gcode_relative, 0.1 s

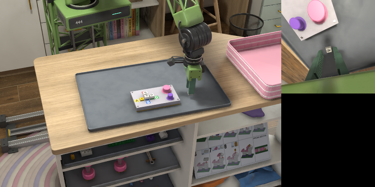R 900 136 25, 1 0 -100, -93 36 -1, 30. Base. Camera 1921 -580 1004, -70 34 -63, 44 90 0

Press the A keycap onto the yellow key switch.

G91 G1 X-0.2 Y0.0 Z-4.4 A0.0 B0.0 C0.0 S25.9
